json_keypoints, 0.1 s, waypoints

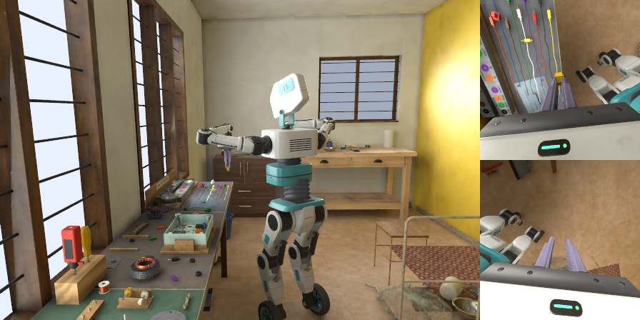R 382 -259 202, 0 0 -100, 50 -86 0, 30. L 377 261 202, 0 0 -100, -50 -86 0, 11. Base. Camera -1517 1249 576, 86 -49 -15, -50 -87 -2
{"right": {"points": [382.2, -259.1, 322.5, 369.2, -237.7, 202.5, 394.1, -280.7, 202.4]}, "left": {"points": [376.7, 260.6, 322.2, 369.2, 247.4, 202.2, 384.6, 273.8, 202.2]}, "base": [0.0, 0.0, 0.000]}

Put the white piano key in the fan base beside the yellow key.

{"right": {"points": [381.0, -259.0, 322.7, 368.6, -237.5, 202.7, 394.0, -280.2, 202.7]}, "left": {"points": [376.6, 260.7, 322.6, 372.1, 252.0, 202.6, 382.3, 269.2, 202.6]}, "base": [90.3, 9.9, 0.211]}
